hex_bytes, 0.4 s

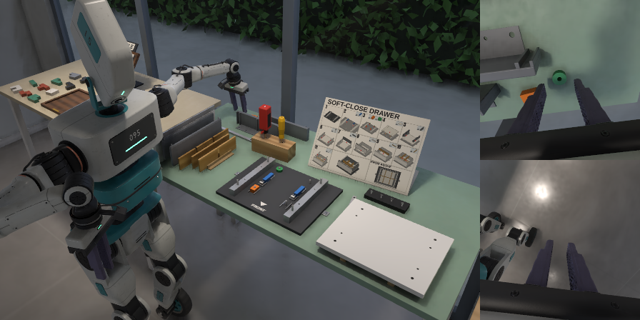R -377 814 730, 0 100 0, -26 0 -96, 25. L -35 992 1952, 13 98 16, -77 0 63, 50. Base. Camera 1027, -2 56 83, 100 4 0

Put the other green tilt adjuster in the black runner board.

800800800800800800CE483F7FA9988097E57FD9B0800800800
